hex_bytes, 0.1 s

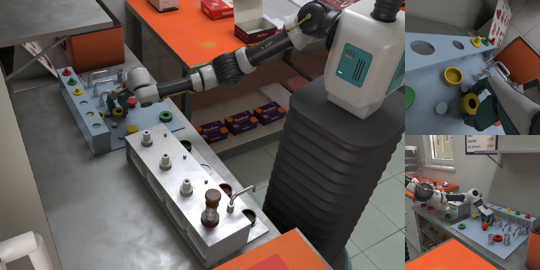R -255 1010 1238, 0 100 0, -78 0 63, 42, tips 15 19 124, 24 75 125, 6 77 125, -10 40 59, -22 41 53. Base. Camera 1834, 5 67 74, 100 -7 0

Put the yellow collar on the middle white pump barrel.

8037FB7EE800800800B778008008008008008008008008008008008007FC80D7EF800800800
